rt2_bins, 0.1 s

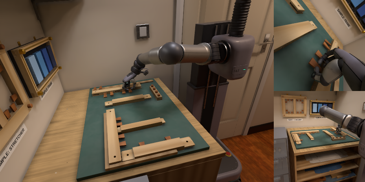R -73 -563 24, 3 1 -100, 0 -100 -1, 4, tips 15 27 90, 16 50 92, 5 37 57, -8 35 50. Base. Camera 748 -654 449, -87 14 -46, 20 98 -8

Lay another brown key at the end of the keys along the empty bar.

0 128 128 128 128 128 128 249 128 127 129 128 129 129 128 128 128 128 128 128 128 128 128
